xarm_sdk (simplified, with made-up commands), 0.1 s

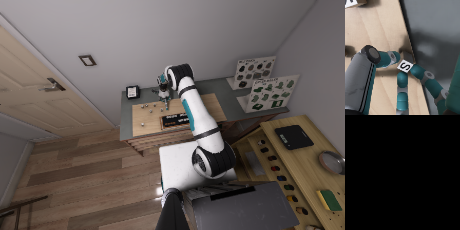R 686 130 862, 0 0 -100, 34 -94 0, 24, tips 0 -19 146, 113 -37 129, 13 17 146, -12 16 146, -109 -35 133. Base. Head -10 60. Camera 10 176 1747, 49 -9 -87, -17 -98 0
arm.set_servo_cartesian([686.0, 130.3, 861.9, 179.8, 0.1, 20.0])
arm.set_gripper_position(129)
arm.move_thumb(0.0, -19.3, 145.8)
arm.move_index(112.7, -36.5, 129.2)
arm.move_middle(12.5, 16.8, 145.8)
arm.move_ring(-11.5, 16.1, 145.8)
arm.move_little(-108.7, -35.1, 133.1)
base.move(0.0, 0.0, 0.0)
head.move(-10.0, 59.9)

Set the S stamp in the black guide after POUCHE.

arm.set_servo_cartesian([686.3, 130.5, 859.1, 179.8, 0.0, 20.0])
arm.set_gripper_position(97)
arm.move_thumb(0.0, -16.0, 146.3)
arm.move_index(112.9, -37.5, 129.0)
arm.move_middle(9.6, 13.4, 146.5)
arm.move_ring(-9.2, 12.8, 146.5)
arm.move_little(-112.9, -36.5, 128.6)
head.move(-10.1, 60.0)
